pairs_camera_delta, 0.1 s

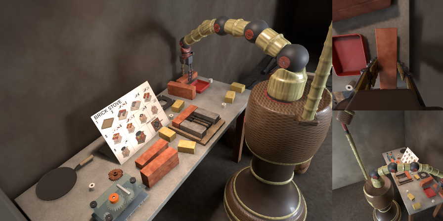R 165 -271 1863, 9 80 59, -74 -34 58, 54. Base. Camera 949, -9 -80 -59

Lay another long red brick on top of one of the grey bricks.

position x=-4 y=-41 z=-39 rotation rx=+0.5 ry=+0.9 rz=+1.3 grip=-14 | base forward=+0 left=+0 turn_left=+0.0
